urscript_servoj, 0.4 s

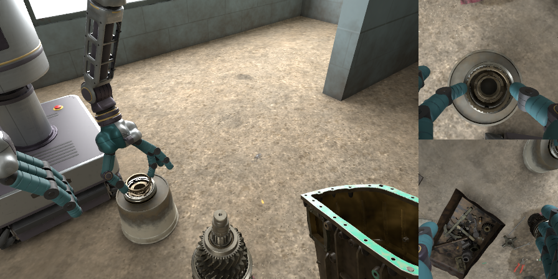R joints -9 78 -9 77 -23 29 -62, 736 -54 521, 0 0 -100, 0 100 0, 202, tips 0 -119 232, 37 116 235, 0 116 235, -37 116 235. L joints 25 97 -11 97 1 -44 72, 496 275 253, 39 5 -92, 13 -99 0, 85, tips 0 58 232, 37 -125 232, 0 -55 234, -37 -124 232. Torso joints 19. Camera 1280 95 1004, -66 43 -61, 57 82 -4
servoj([-0.1541, 1.3626, -0.1587, 1.3477, -0.4051, 0.5083, -1.0905]) # right
rq_move(0) # right
set_thumb([0.000, -0.119, 0.232]) # right
set_index([0.037, 0.116, 0.235]) # right
set_middle([0.000, 0.116, 0.235]) # right
set_ring([-0.037, 0.116, 0.235]) # right
servoj([0.4344, 1.6892, -0.1941, 1.6935, 0.0199, -0.7702, 1.2543]) # left
rq_move(148) # left
set_thumb([0.000, 0.058, 0.232]) # left
set_index([0.037, -0.125, 0.232]) # left
set_middle([0.000, -0.055, 0.234]) # left
set_ring([-0.037, -0.124, 0.232]) # left
set_torso([0.019])

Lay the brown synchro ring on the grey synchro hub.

servoj([-0.1537, 1.3628, -0.1584, 1.3470, -0.4050, 0.5093, -1.0909]) # right
servoj([0.4455, 1.7209, -0.1936, 1.6496, 0.0173, -0.7594, 1.2509]) # left
rq_move(167) # left
set_thumb([0.000, 0.032, 0.227]) # left
set_middle([0.000, -0.016, 0.224]) # left
